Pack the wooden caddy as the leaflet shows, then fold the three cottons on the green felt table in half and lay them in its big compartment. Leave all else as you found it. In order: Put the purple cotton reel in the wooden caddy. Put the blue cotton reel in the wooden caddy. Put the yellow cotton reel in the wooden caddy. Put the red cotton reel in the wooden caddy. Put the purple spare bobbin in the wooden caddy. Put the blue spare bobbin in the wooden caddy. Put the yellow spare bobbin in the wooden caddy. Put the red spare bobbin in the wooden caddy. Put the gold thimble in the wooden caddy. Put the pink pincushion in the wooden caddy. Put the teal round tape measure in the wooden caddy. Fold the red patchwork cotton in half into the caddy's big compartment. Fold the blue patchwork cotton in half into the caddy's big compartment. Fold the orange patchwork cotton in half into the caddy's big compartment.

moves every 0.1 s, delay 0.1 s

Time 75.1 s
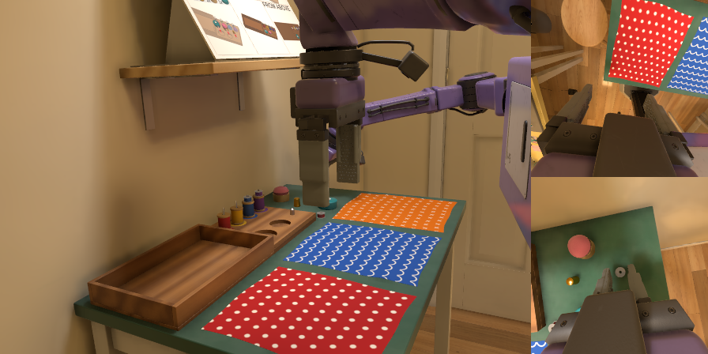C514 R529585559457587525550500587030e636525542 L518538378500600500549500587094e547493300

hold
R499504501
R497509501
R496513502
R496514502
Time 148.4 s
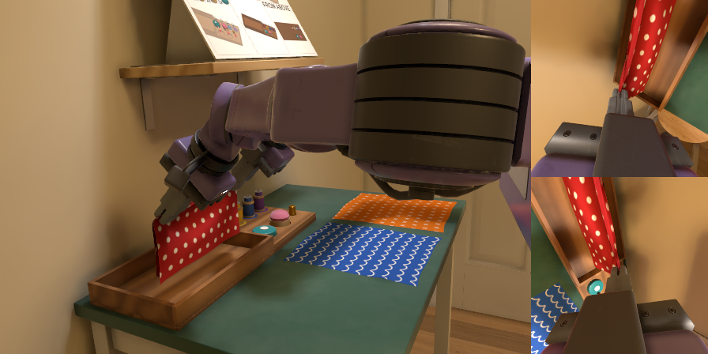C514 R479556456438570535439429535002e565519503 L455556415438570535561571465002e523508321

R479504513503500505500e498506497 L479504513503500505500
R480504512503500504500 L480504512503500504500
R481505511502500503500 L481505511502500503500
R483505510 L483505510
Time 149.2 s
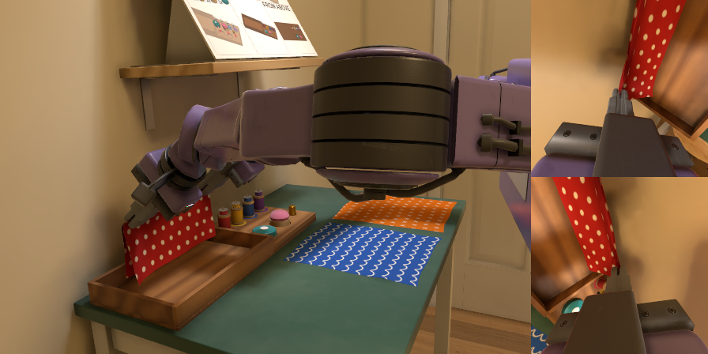C514 R465560465434564538444424532002e563521500 L441560423434565538556576468002e518511331

R490505506 L490505506e496506509
R491504505 L491504506
R492504505 L492504505
R493503504 L493503504501500501500
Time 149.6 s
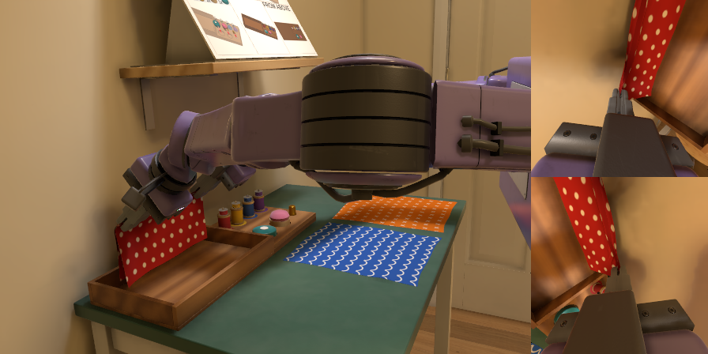C514 R461561467434565538444424532002e562523499 L438562425434565538556576468002e517513334

R495503504 L494502503
R496502503 L496502502
R497501502 L497501502
hold
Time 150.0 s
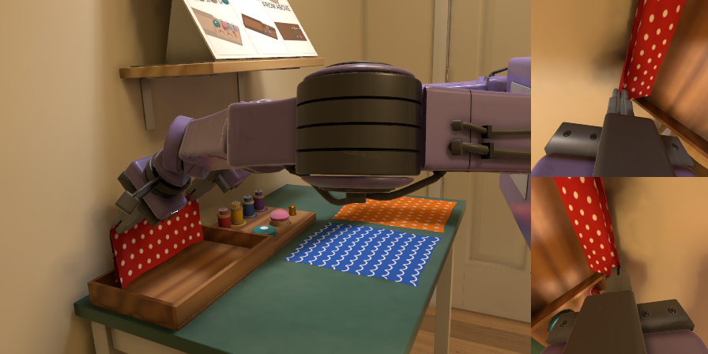C514 R459562468434564538444424532002e562523498 L435562426433564538556577469002e516513336

R499500500 L499500501
R500500500
hold
L500500500
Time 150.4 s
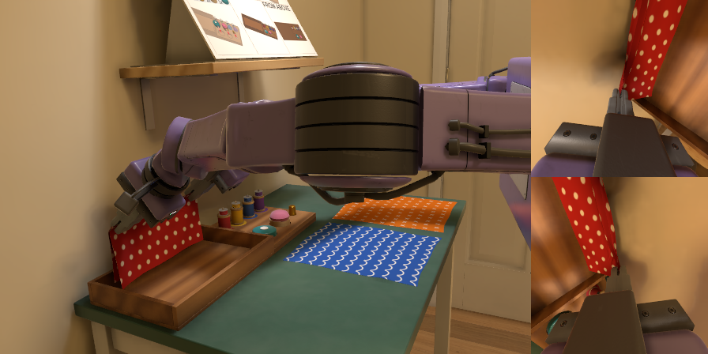C514 R459563468434564538444424532002e562523498 L435563427433564538556577469002e516513336

hold
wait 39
R499501500 L500501500
R499503501 L500503501
R499506501 L499506501
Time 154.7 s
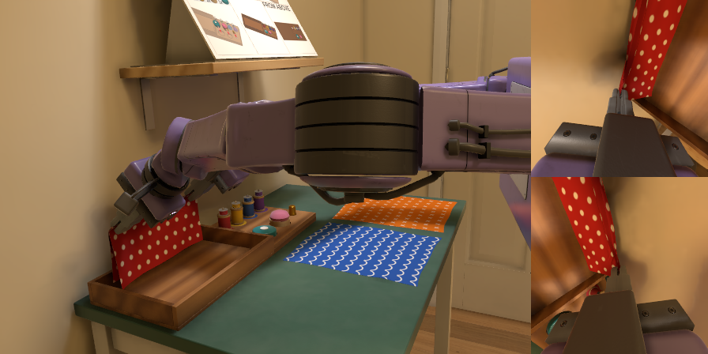C514 R459563468434564538444424532002e562524498 L435563427433564538556577469002e516514336

R500507501 L499507501
R502506499 L502506499499500499500
R505505497499500499500 L505505497
R508505495 L509504495499500498500
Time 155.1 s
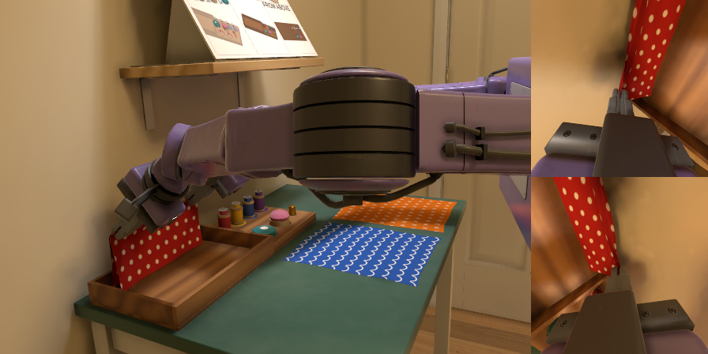C514 R459565468434565538444424532002e562524498 L435565427434565538556576468002e516514336

R511504494499500498500 L510504493499500498500
R511505493499500498500e503505504 L511505493499500498500
R511506494499500497500e502505503 L510506493498500498500e502502492
R510508494498500497500 L510508494498500497500e501503495
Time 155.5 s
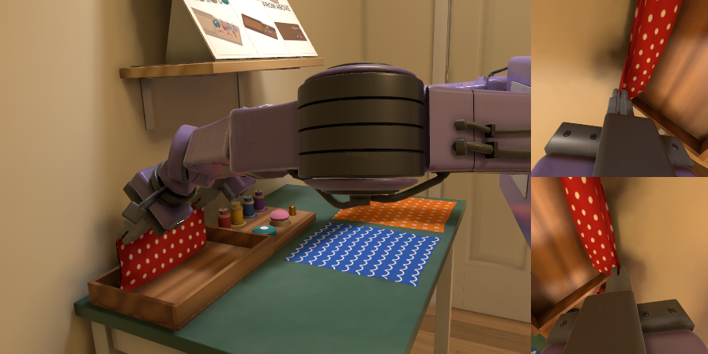C514 R463567466436567537442426533002e563525499 L439567424435567537558574467002e517513333

R509508495498500497500 L510509495498500497500
R508506495 L508506495499500497500
R507506496499500498500 L508506496499500498500
R507506496499500498500 L507506496499500498500
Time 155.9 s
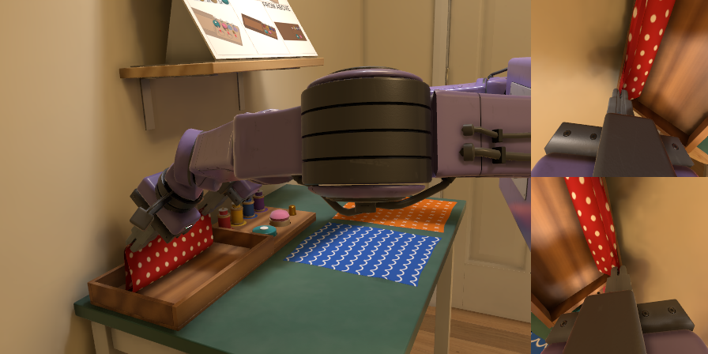C514 R466570464438570536440428535002e563526500 L442570422438570536561572466002e517514332

R506505496499500498500 L506506497498500498500
R505505497499500498500 L504505497
R504504498 L504503498
hold
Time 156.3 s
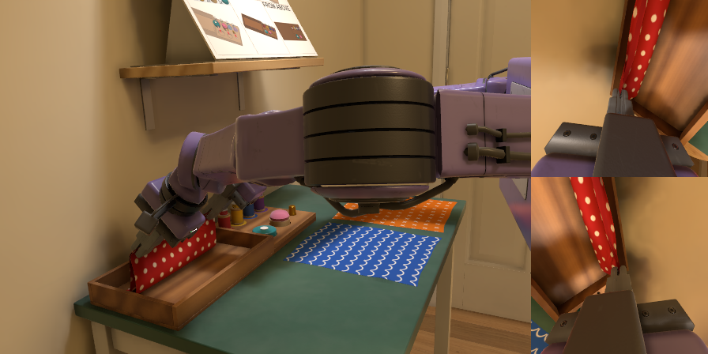C514 R468572463440572535438430535002e563526500 L444572422439571535562570465002e518514331

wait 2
L500500500
hold
R500500499
R502501499499500499500 L502502499500500499500
R503503498 L503503498499500498500
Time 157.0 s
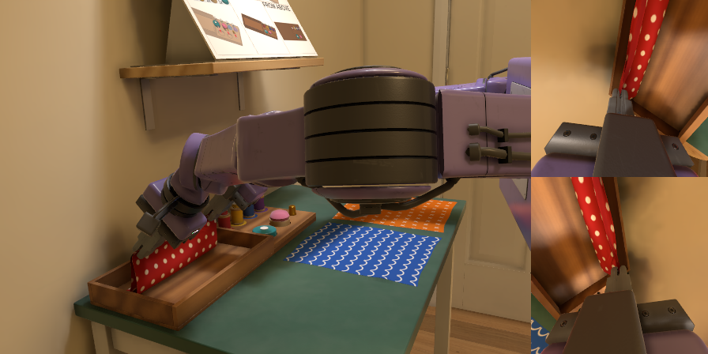C514 R468572463440572535438430535002e563526500 L445572421439572535562570465002e518514331

R505505497499500498500 L505505497
R506507496499500497500 L506506496498500497500
R508508495498500496500 L508509495498500496500
R510510494497500496500 L509510494497500496500
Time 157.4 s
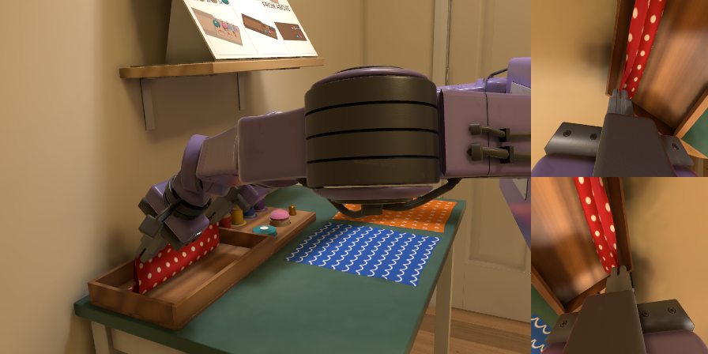C514 R470574462442574534436433537002e563527500 L447574420442574533564567464002e518514330

R511511494497500496500e502508502 L510511494497500496500
R511512494497500495500e501507502 L511511493497500495500e501502495
R511512494497500495500e501506501 L512511494497500495500
R511511494497500495500 L511512493497500495500
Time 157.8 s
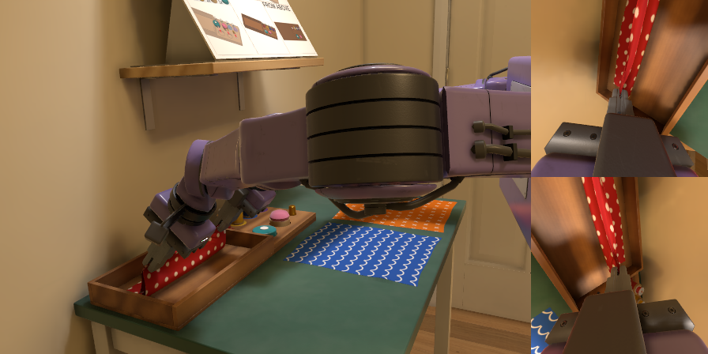C514 R474578459446578531432438539002e564529501 L450578418446578531568562461002e518515329

R510510494497500495500 L510510494497500495500
R509509495497500495500 L509509495497500495500
R508509495497500495500 L509508495497500495500
R508508495497500495500 L508508496497501495500
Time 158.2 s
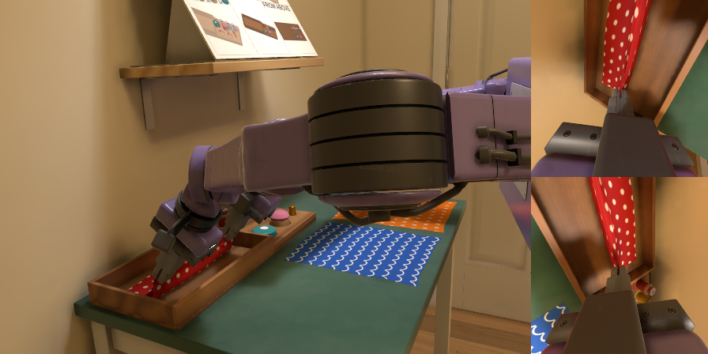C514 R478582457451583528428444541002e564530501 L454582416451583528572556459002e518515329

R508508495497500495500 L507508496497500495500
R507507496497500495500 L507508496497500495500
R507507497497500496500 L507507496497500496500
R506506497498500496500 L506506496498500496500
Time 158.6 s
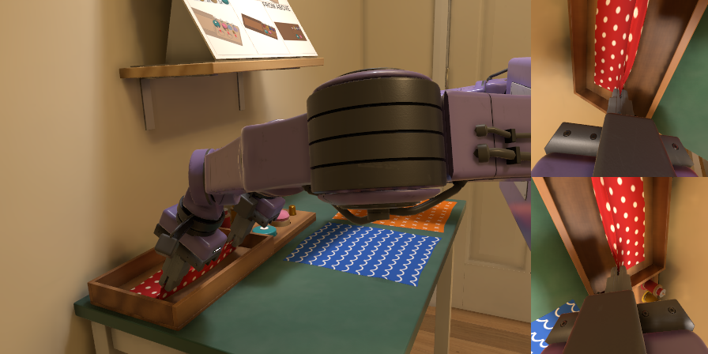C514 R480585456456586525425450543002e564530501 L457585414456586525575550457002e518515329

R506506497498500497500 L505505497498500497500
R504505497499500497500e500506498 L504504497498500497500
R504504497498500498500 L504504498
R503503498499500498500 L504503498499500498500
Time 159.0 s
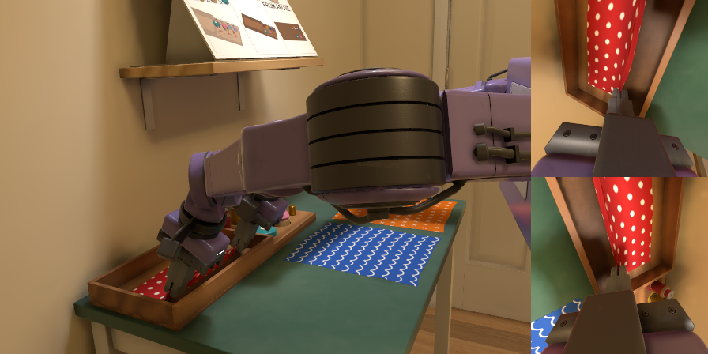C514 R482587455460589523423454544002e564532501 L458587413460589523577546456002e518514329

R503502499499500498500 L503503498499500498500
R502501499 L502502499
R501501499
L501501500
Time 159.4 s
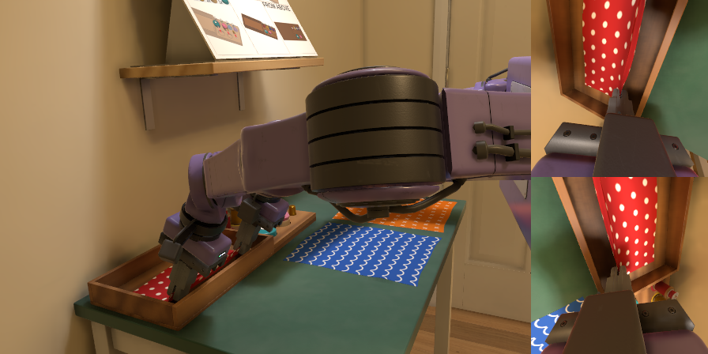C514 R483588454462590522422456544002e564532501 L459588413462590522578544456002e518515330

hold
hold
hold
R501500500500500500513 L500500500500500500513
hold
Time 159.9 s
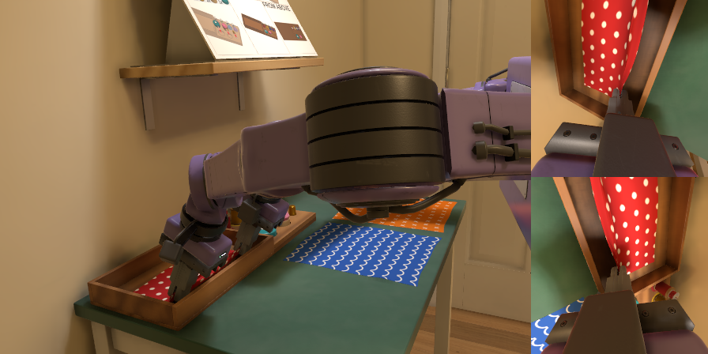C514 R483588454462590522422456544002e564532501 L460588413462590522578544456010e518515330

hold
hold
R500499500 L500499500
R501497500 L501497499
R502495499 L502494499
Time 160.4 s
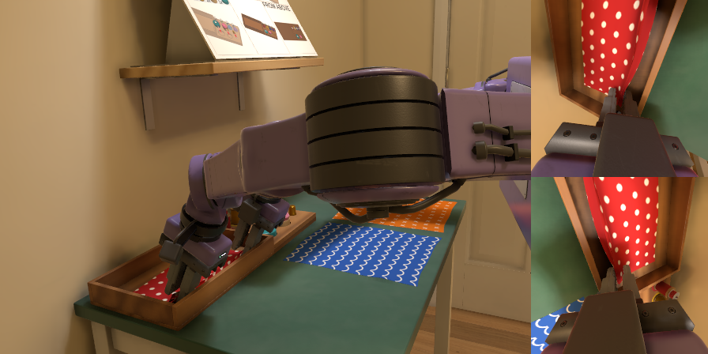C514 R484588454462590522422456544015e564532501 L460588413462590522578544456015e518514329

R503493498 L503492498
R504491497 L504490498e502499495
R505489497 L505489497
R506486497501500501509 L506487496501500501509
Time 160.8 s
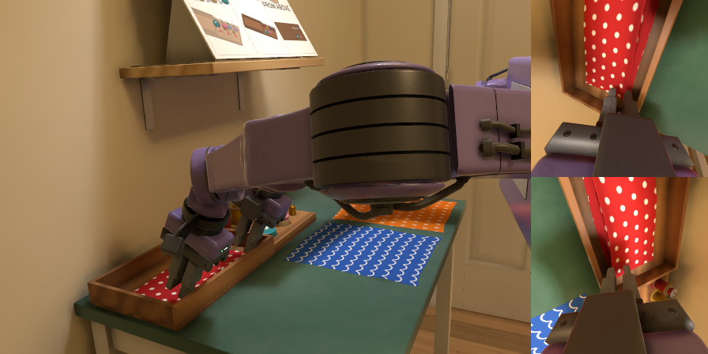C514 R485585453462590522422456544015e564530501 L461585412462590522578544456015e519514328

R506484496501500502500 L507484496501500502500
R508483495 L508483496
R509483495500500500500e501492503 L509483495500500500500
R509483495499500498500e500493501 L509484495499500498500
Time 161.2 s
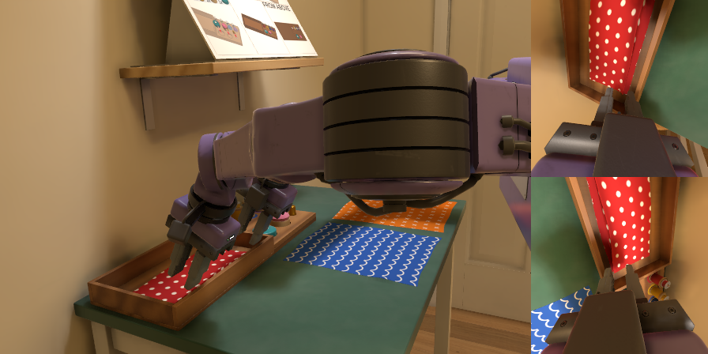C514 R488578452460589523423454544024e564527503 L464579410460589523577546456024e521511324

R508485495498500497500e501494502 L509485495498500497500
R508486495498500497500e500491501 L508486495498500497500
R508488496498500497500e500492501 L508488495498500496500
R507489496498500497500e499495499 L506488496498500497500
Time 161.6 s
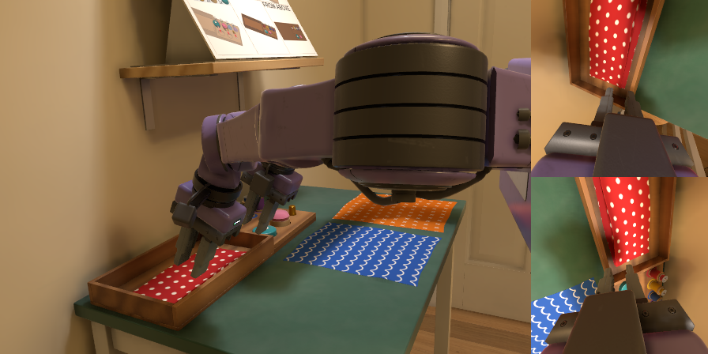C514 R491573450463591521421458545024e564524503 L467574409464591521579542455024e522509322

R506489496498500497500 L505489497498500497500
R505491497499500497500 L505491497
R504492497499500498500 L505493497499500498500
R503494498 L504494498499500498500
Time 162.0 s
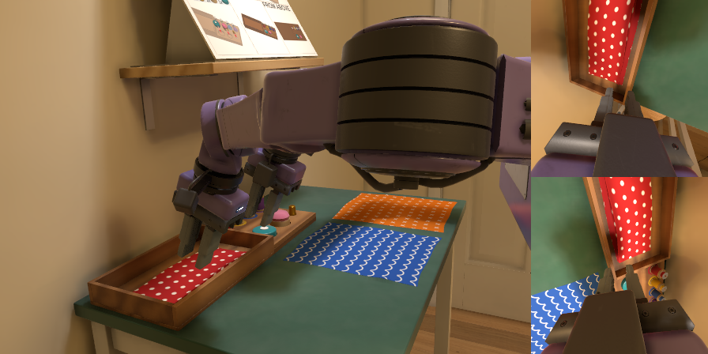C514 R493570449466592519420461546024e564522503 L469570407466592520580539454024e523507322

R502497499499500499500 L502497499
hold
hold
hold
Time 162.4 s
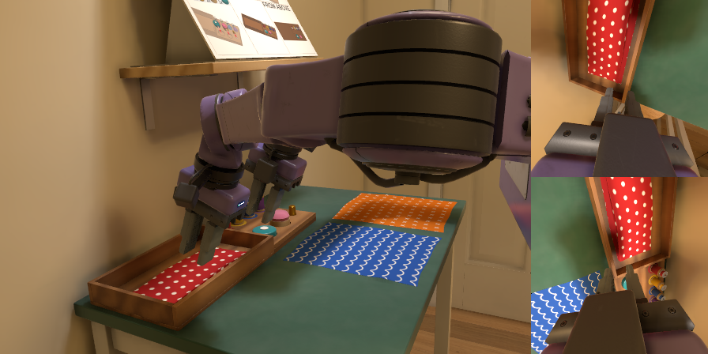C514 R493569449467593518419463546024e565522503 L469569407468593519581538454024e523506322

hold
hold
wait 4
R505501502500500499500 L505500502
R511501505 L510501505499500499500
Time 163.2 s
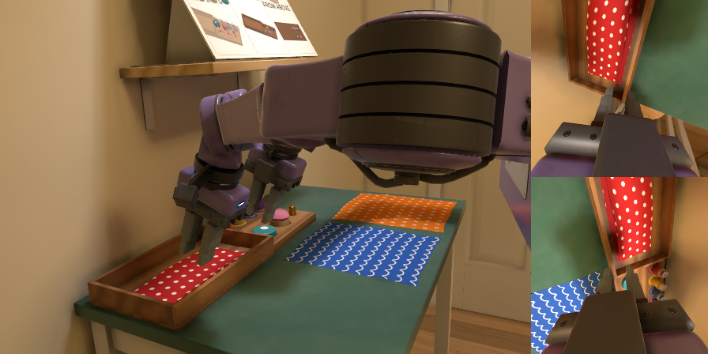C514 R493569449468593518419463546024e565522503 L470569407468593519581538454024e523506322

R518502508499500498500 L518502508498500497500
R524503511498500497503e512501519 L524503511498500496503e497498508
R530504515497500495500e516503523 L531504515497500496500e496497511
R536505517497500494500e519504527 L535505517497500495500
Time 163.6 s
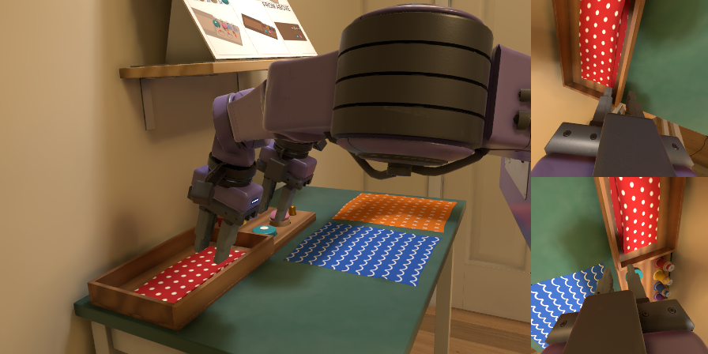C514 R501570452471594516418466547027e569522510 L477570411471594517582533453027e522505324

R541506519496500493500 L541506520496500494500
R545507521496500493504 L544506521496500493504
R547507522496501493500 L546506522496500493500
R548506522496500493500e533501529 L547506522496500493500e495494526
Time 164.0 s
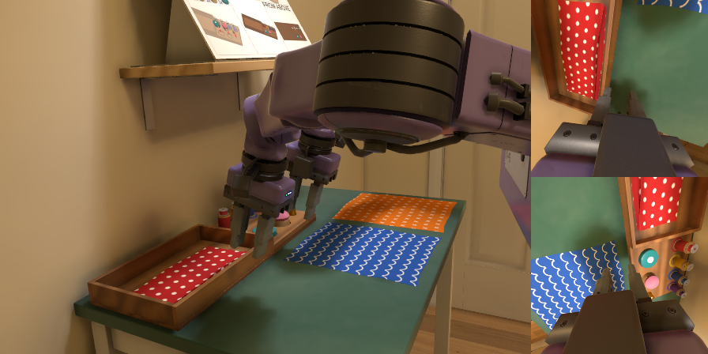C514 R517572460478597512416475548031e578522521 L493573419479597512584524452031e520502332

R548506522496500492500e534503528 L546506522496500493500
R547506522496500492503e536503526 L546506522496500493503
R546506522496500492500e538502524 L546506522496500493500
R546506521496500493500e540502522 L546506522496500493500
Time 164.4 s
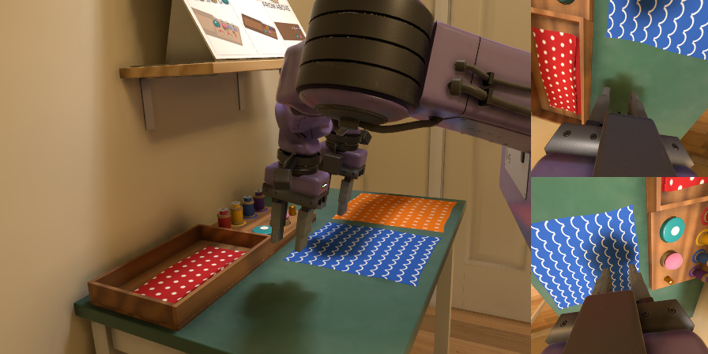C514 R534575469487599507414485549034e591523532 L510575428487599507586515451034e518499343

R545506520496500493500e541502519 L544505520496500494500
R542506519497500493503e539502516 L540505519497500494503
R536508517497500494500e536504512 L535508516497500495500
R529512514498500495500 L529512514498500495500
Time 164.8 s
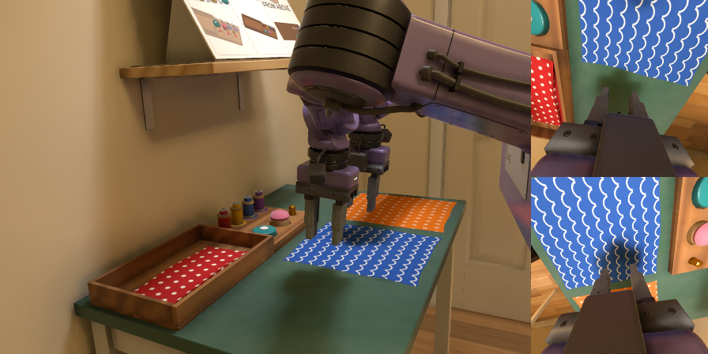C514 R549577476494600503413494549037e606524538 L525577435495600503587506451037e518498354

R522516511498500496500 L521516510498501496500
R516519508499500497500 L515519508
R511519506499500497500 L511519505499500498500
R509517504 L509517504
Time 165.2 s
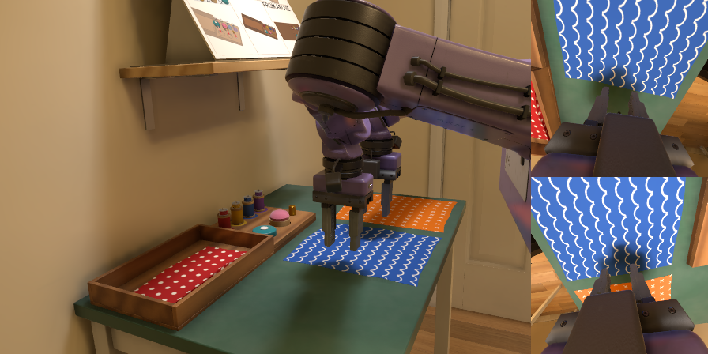C514 R555583480498600501413498550037e614527540 L531584439498600501587502450037e518500361

R506513503 L506512503500500499500
R505509502 L504509503500500499500
R503505501 L502505501
L501503500
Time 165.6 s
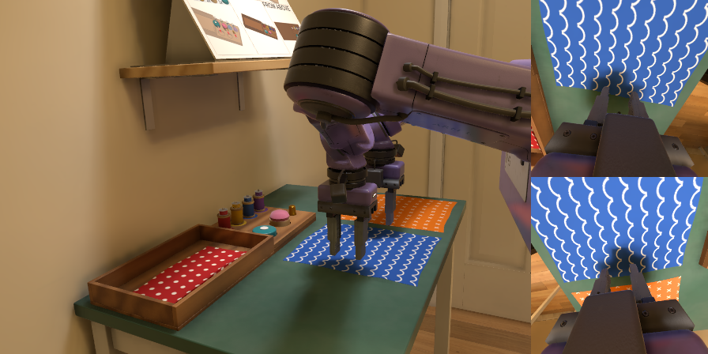C514 R557587481499600500413499550037e616528541 L533587440500600500587500451037e517502363

R500501500 L501501500
hold
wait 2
R500503501 L500503500
R500506501 L500506500
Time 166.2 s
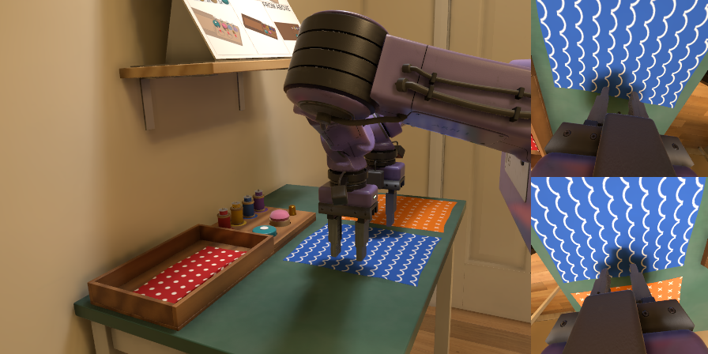C514 R557588481499600500413499550037e616528541 L533588440500600500587500451037e517502363

R500508502 L500509500
R500509502 L500509501
R500509501499500499500 L501508500
R500508501 L501507500
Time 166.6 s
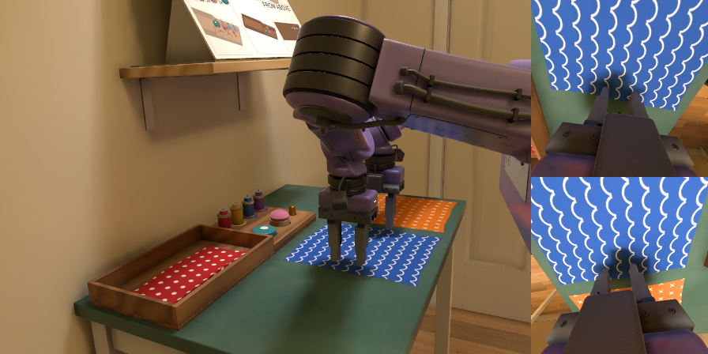C514 R557591481499600500413499550037e616529541 L533591440500600500587500451037e517504364

R501506501 L501506500
R501505501 L500506500
R501504500 L500504500
R500503500 L500503500
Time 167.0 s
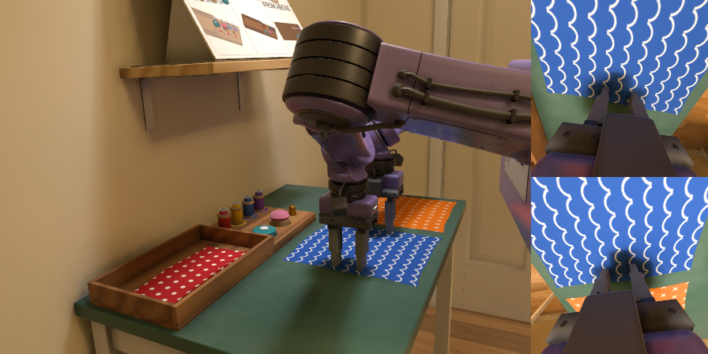C514 R558593482500600500413500550037e616530541 L533593440500600500587500451037e517505365

hold
R500502500500500500500
R500502500500500500495 L500502500500500500495
hold
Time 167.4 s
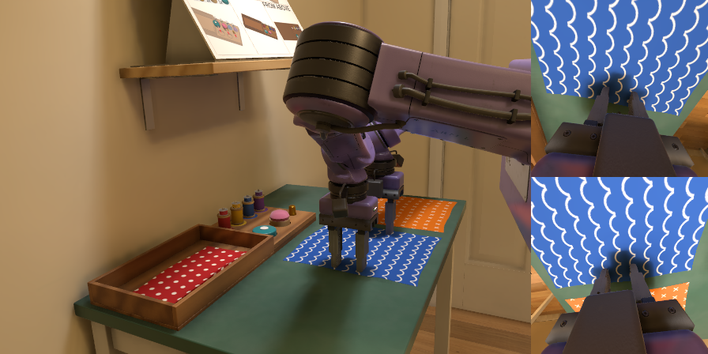C514 R558593482500600500413500550037e617530541 L533593440500600500587500451037e517505365

hold
hold
R500502500500500500496 L500502500500500500496
hold
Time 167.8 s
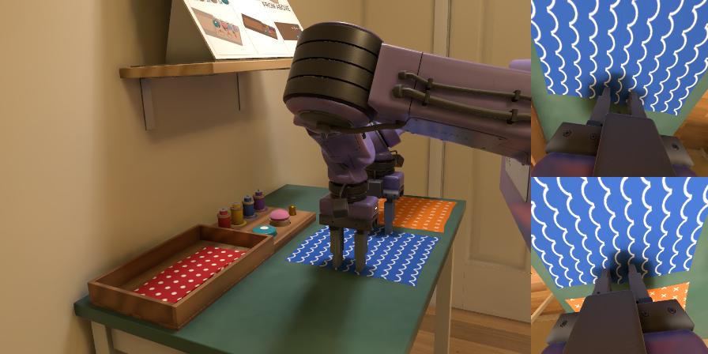C514 R558593482500600500413500549029e617530541 L534593440500600500587500451029e517505365

R500502500500500500495 L499502500500500500496
hold
R499502501500500500496 L499502500500500500495
hold
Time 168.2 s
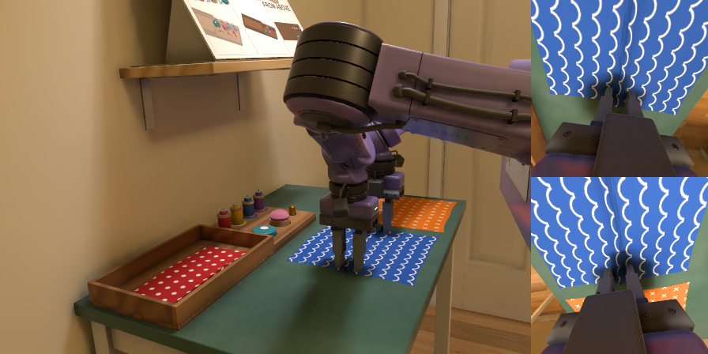C514 R558593481500600500413500549021e617530541 L534593440500600500587500451021e517505365

R499502501500500500495 L499502500500500500496
hold
R500502500500500500496 L499502500500500500495
hold
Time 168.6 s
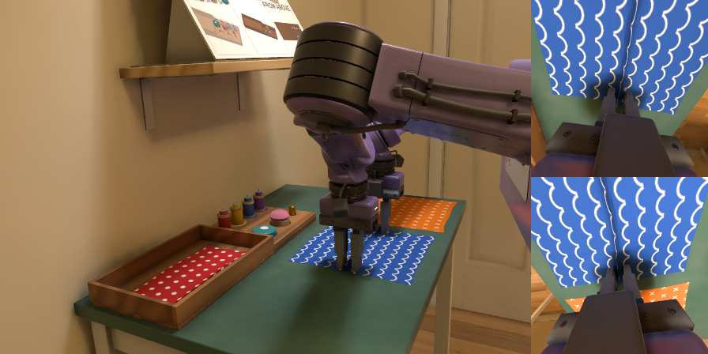C514 R558593482500600500413500549013e617530541 L534593440500600500587500451013e517505365

R500502500500500500493 L499502500500500500494
R500502500500500500494 L499502500500500500494
R499502500500500500495 L500502500500500500495
hold
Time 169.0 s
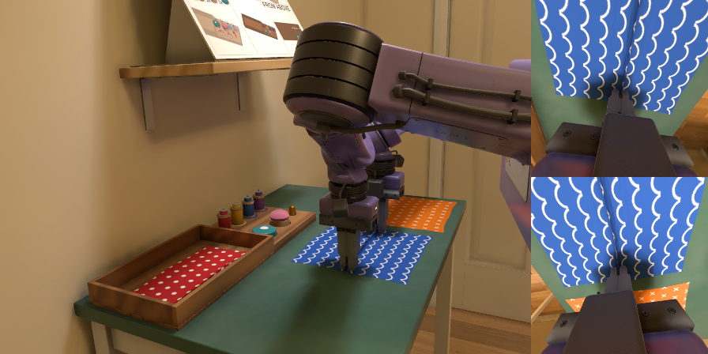C514 R558593482500600500413500549004e617530541 L533593440500600501587500451002e517505365

hold
hold
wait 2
R499498501 L500498500e498502498
R499494501e502501500 L500494500
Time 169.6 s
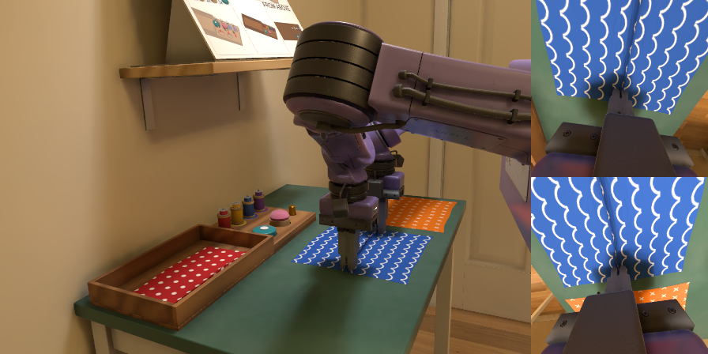C514 R558593482500600500413500549002e617530541 L533593440500600500587500451002e517505365

R500489500 L500489500
R501486499 L500486500
R501482500 L500482500
R500480500 L500480500
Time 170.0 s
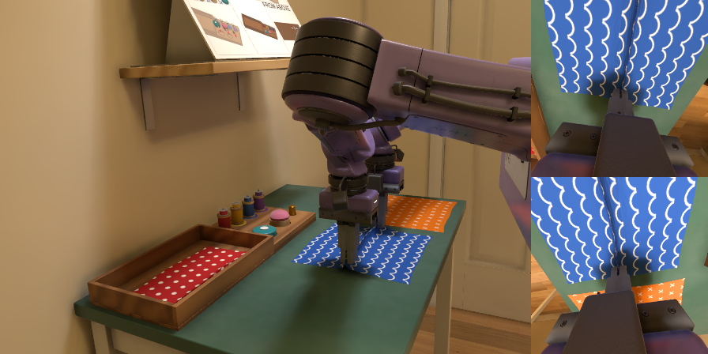C514 R558588482500600500413500549002e617529541 L533588440500600501587500451002e517503364

R499477500 L500477500
R499475500 L500475499
R499472499 L499472499e503489493
R499470499 L499470499
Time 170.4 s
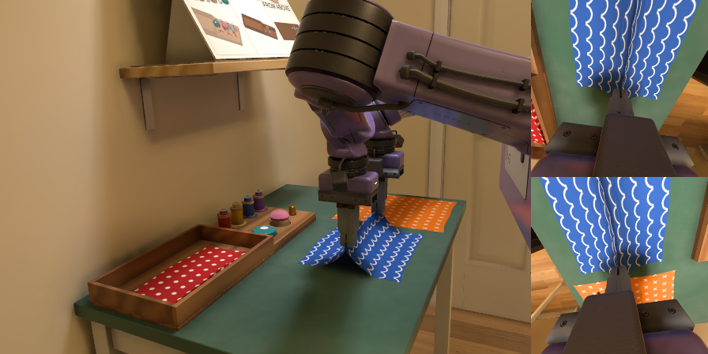C514 R557579482499600500413500549002e617525541 L533579440500600501587500451002e519497361

R499469499 L498469499
R498469499 L498468499
R497470498e494490499 L497469498
R495471496e489490497 L496471496
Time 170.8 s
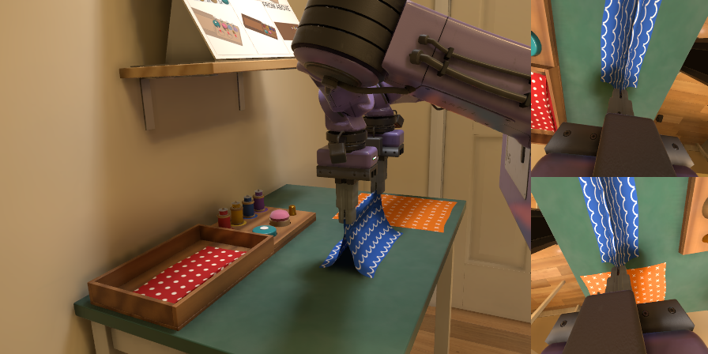C514 R557568481499600500413500549002e616520541 L533568440500600501587500451002e521492359

R491475492501500500500e484491497 L491475492500500501500
R486478488501500501500 L486479488501500502500
R482482484502500503500 L481482484501500503500
R479484482 L479484482501500503500e501499476
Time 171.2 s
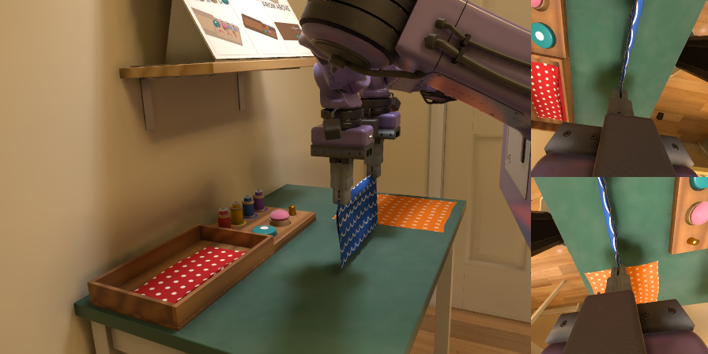C514 R552559477498600501413498549002e608516539 L528559436498600502587503451002e522489353

R478485481502500503500 L478485481501500503500
R477486482502500503500 L478486482502500503500
R477489482502500505500 L477489482502500504500
R476492482502500505500 L476492482503500505500
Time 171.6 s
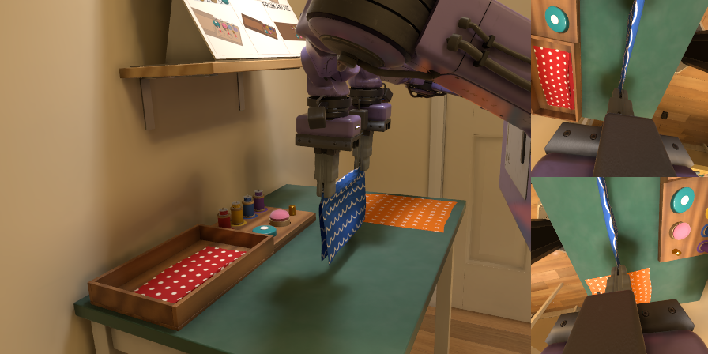C514 R544554470494600504413493549002e598511534 L520554429494600504587507451002e523489343

R474495482503500506500e473495485 L474495482503500506500
R473497482504500507500e473499485 L473498482504500506500
R472499482504500508500 L472500482504500507500
R472500482504500508500 L472500482504500507500e501513475
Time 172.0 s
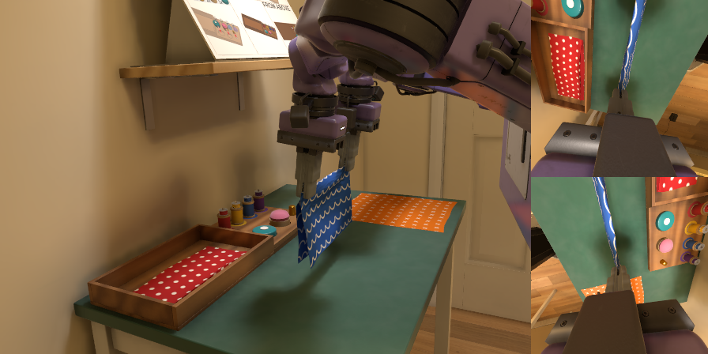C514 R535553464486599508414484549002e588510528 L511553422486599509586516451002e524491334

R472500482504500508500 L472499483504500507500
R473499482504500507500 L472499483504500507500
R472499482504500507500 L472499482504500507500
R472499483504500508500e479500480 L472499482504500508500
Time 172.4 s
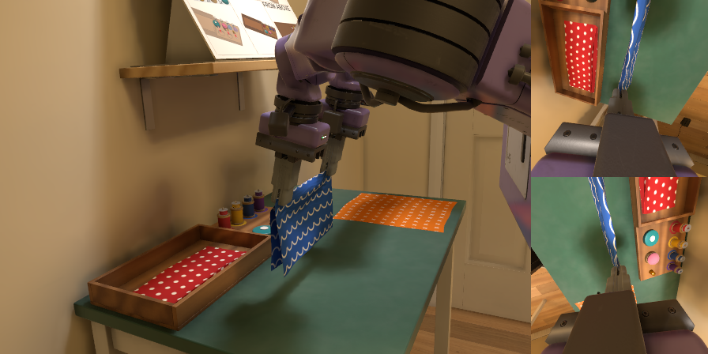C514 R524552457478597513416475548002e580508521 L500553415478597513584526452002e525496325

R472499483504500508500e479502479 L473499482504500508500
R473499483504500508500e480503479 L473499483504500507500
R473498483504500508500 L472499483504500507500
R473499483505500508500 L472499483504500507500
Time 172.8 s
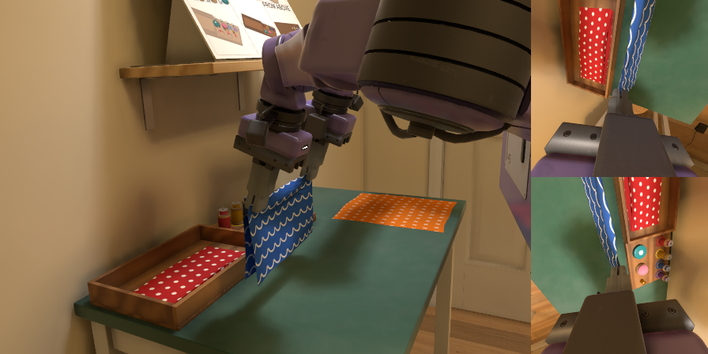C514 R514552450469593518419464547002e572509513 L490552409469593518581536454002e528500317

R473499486505500508500 L472499486504500508500
R473500490505499508500 L473499490505500508500
R473500498504499508500e490507487 L474499498505500508500
R474500504505500509500e494510494 L475500504505500509500
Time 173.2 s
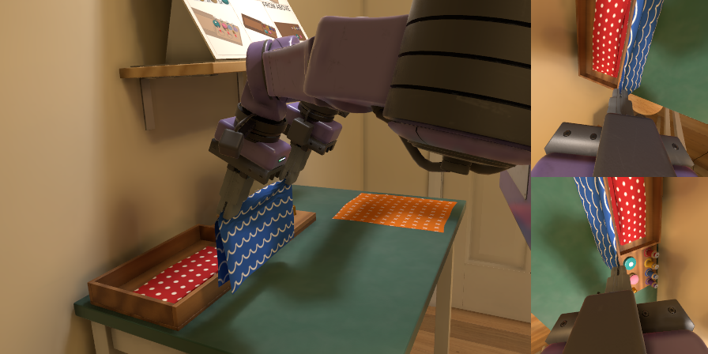C514 R504552446460589523423454544002e568509506 L480552404460589523577546456002e530504312

R475500509505500509500 L475500509505500509500
R475500511505500509500 L475500511506500509500e496508502
R475500511505500509500 L475500511506500509500e495508504
R475500511506500509500 L475500511506500509500e495508504
